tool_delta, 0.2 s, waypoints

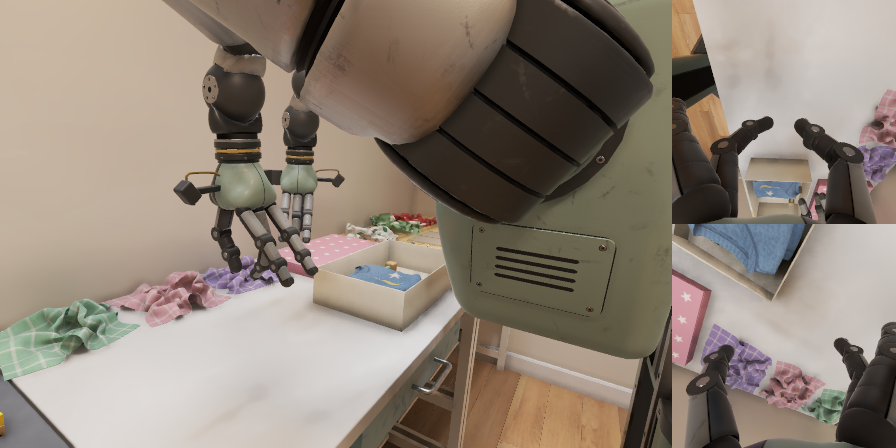R -74 179 798, 0 100 1, 3 1 -100, 118, tips 0 -69 146, 23 102 129, 0 67 147, -23 102 129. L -120 167 509, 5 100 5, -81 1 59, 24, tips 0 21 145, 23 -102 129, 0 -20 147, -23 -102 129. Base. Camera 352, 1 19 98, 100 -5 0

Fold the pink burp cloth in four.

R475506503499501460461t500517499i500500500m500476500r500500500 L501564505501503516501t500501500i500500500m500499500r500500500 B500501500
